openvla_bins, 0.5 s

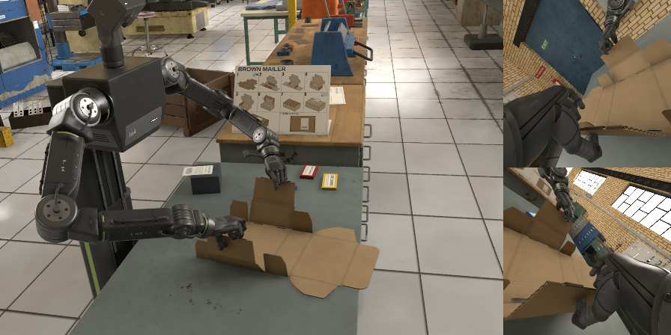R -46 205 1393, 38 73 56, 76 -59 26, 29, tips 13 11 91, 13 68 91, 5 37 62, -8 33 55, -18 33 49. L 76 76 1648, 14 99 7, -16 -5 99, 29, tips 12 -11 91, 13 -68 92, 5 -37 62, -8 -34 56, -18 -33 50. Base. Camera 900, -6 -90 -43

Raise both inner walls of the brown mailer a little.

100 152 105 129 127 127 86 128 128 128 128 128 128 128 127 128 128 129 129 128 128 128 122 127 154 127 127 128 84 129 127 128 128 128 128 128 128 128 128 128 128 128 128 128 128 128 128
